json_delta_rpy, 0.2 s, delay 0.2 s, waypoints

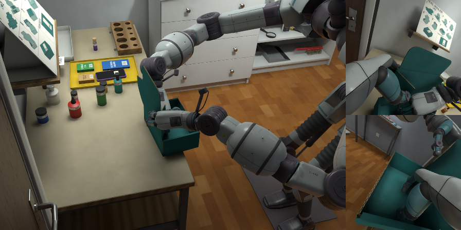R 762 -65 823, 0 0 -100, 5 100 0, 55, tips 20 18 153, 30 93 154, 5 95 154. L 802 41 980, 11 -84 -54, -99 -13 0, 33, tips 20 -23 153, 30 -76 155, 6 -77 154. Base. Camera 1041 1092 1913, -20 -73 -66, -97 25 2

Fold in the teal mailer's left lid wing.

{"right": {"position": {"x": -0.9, "y": -0.6, "z": -15.9}, "rotation": {"roll": 0.1, "pitch": 0.2, "yaw": 0.0}, "grip": 0.44, "thumb": {"thumb_x": 1.2, "thumb_y": 4.2, "thumb_z": 0.0}, "index": {"index_x": 0.0, "index_y": 1.4, "index_z": 0.5}, "middle": {"middle_x": 0.0, "middle_y": -0.9, "middle_z": 0.1}}, "left": {"position": {"x": 3.9, "y": -3.4, "z": -2.4}, "rotation": {"roll": 0.0, "pitch": 0.2, "yaw": 0.2}, "grip": 0.00, "thumb": {"thumb_x": 4.3, "thumb_y": -38.3, "thumb_z": -10.1}, "index": {"index_x": 0.0, "index_y": 21.2, "index_z": -8.3}, "middle": {"middle_x": 0.0, "middle_y": 11.2, "middle_z": -4.6}}, "base": {"forward": -0.1, "left": 0.3, "turn_left": 0.0}}
